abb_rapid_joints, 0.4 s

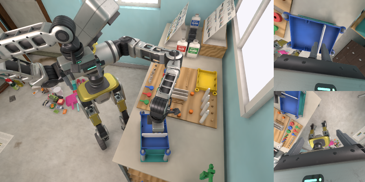R joints 156 26 -106 99 -30 98 -112, 281 -75 499, 0 0 -100, 0 -100 0, 110. L joints 95 28 -91 84 94 -91 113, 502 121 223, 0 0 -100, 84 -54 0, 14. Torso joints 467. Base. Camera 737 -102 929, -54 30 -78, 52 85 -4
T_ROB_R: MoveAbsJ [156.0,25.7,-106.4,98.7,-30.4,97.9,-111.6], vmax, fine, tool0;
T_ROB_R: g_MoveTo 110.0;
T_ROB_L: MoveAbsJ [94.8,28.3,-91.4,83.6,93.9,-91.4,112.7], vmax, fine, tool0;
T_ROB_L: g_MoveTo 13.8;
Set_torso [467.3];
Set_base [0.0,0.0,0.0];

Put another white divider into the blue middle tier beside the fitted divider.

T_ROB_R: MoveAbsJ [156.0,25.7,-106.4,98.9,-30.4,97.7,-111.6], vmax, fine, tool0;
T_ROB_L: MoveAbsJ [96.4,41.7,-92.1,96.1,94.7,-91.9,108.6], vmax, fine, tool0;
Set_torso [468.1];
Set_base [0.1,0.0,0.0];
